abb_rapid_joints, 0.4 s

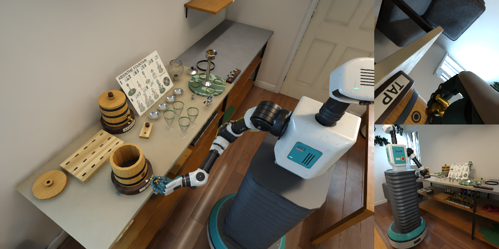R joints -21 28 96 -73 -48 14, 364 -504 904, 16 -99 -1, 98 16 -10, 7, tips 14 34 124, 24 54 125, 6 58 125, -10 43 56, -22 42 51. Torso joints 377. Base. Camera 688 -105 1857, -56 -38 -74, -59 81 3
MoveAbsJ [-20.9,28.2,96.3,-72.6,-48.0,14.3], vmax, fine, tool0;
g_MoveTo 6.8;
Set_thumb [13.9,34.3,124.1];
Set_index [24.1,54.4,124.9];
Set_middle [5.7,57.8,125.3];
Set_ring [-10.4,43.0,55.7];
Set_little [-22.1,41.5,50.6];
Set_torso [377.1];
Set_base [0.0,0.0,0.0];

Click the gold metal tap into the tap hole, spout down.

MoveAbsJ [-20.8,31.2,93.7,-73.0,-47.6,19.1], vmax, fine, tool0;
g_MoveTo 0.0;
Set_thumb [15.9,41.3,122.1];
Set_index [22.1,50.3,122.9];
Set_middle [5.7,51.3,121.8];
Set_ring [-10.6,43.2,55.6];
Set_little [-21.5,41.1,50.9];
Set_base [-0.1,-0.1,0.0];
